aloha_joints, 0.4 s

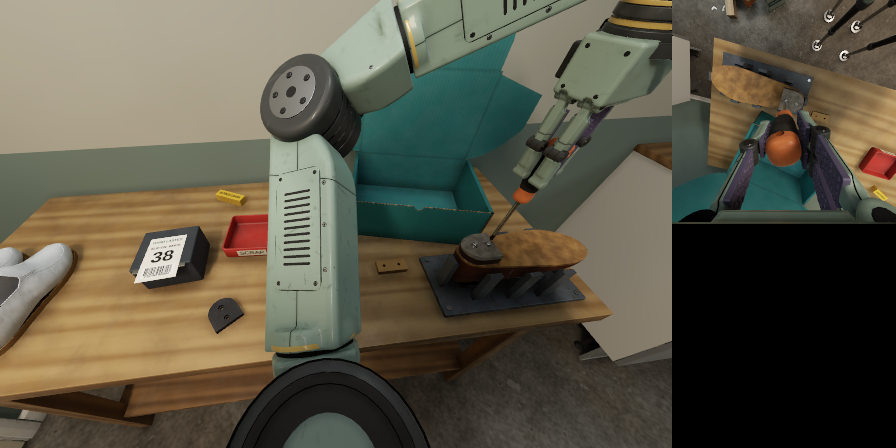R joints -6 120 59 90 58 115 62, 509 -318 312, 3 -2 -100, -31 95 -3, 32. Torso joints 618. Base. Head -4 46. Camera 236 -6 499, 69 -5 -72, -7 -100 0
[-0.104, 2.087, 1.031, 1.575, 1.019, 2.013, 1.085, 0.27, 0.618, 0.000, 0.000, 0.000, -0.068, 0.804]

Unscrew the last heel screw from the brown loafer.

[-0.108, 2.084, 1.029, 1.580, 1.013, 2.015, 1.918, 0.20, 0.619, 0.000, 0.000, 0.000, -0.071, 0.802]
